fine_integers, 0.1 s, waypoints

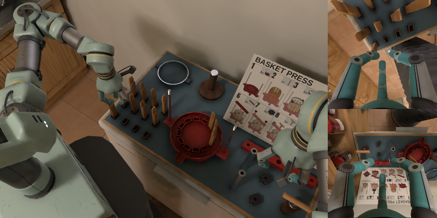R 487 -285 363, 0 0 -100, 23 97 0, 44, tips 0 -30 146, 26 15 146, -26 15 147. L 325 268 175, 0 0 -100, 36 -93 0, 22, tips 0 27 146, 14 -8 146, -13 -7 147. Base. Camera 141 -289 990, 31 42 -85, 78 -63 -3
48729,-28456,36328,3704,31188,-4,4410,0,-3031,14624,2576,1463,14630,-2612,1518,14683,32514,26835,17451,30848,5746,56,2236,0,2671,14634,1363,-825,14638,-1296,-734,14692,0,0,0

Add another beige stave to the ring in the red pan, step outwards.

48724,-28446,36329,3704,31190,-4,4409,0,-2952,14566,2547,1536,14604,-2632,1481,14605,31069,30444,16421,31099,4678,-37,2241,0,2705,14634,1316,-794,14629,-1302,-747,14689,-3,-14,-4
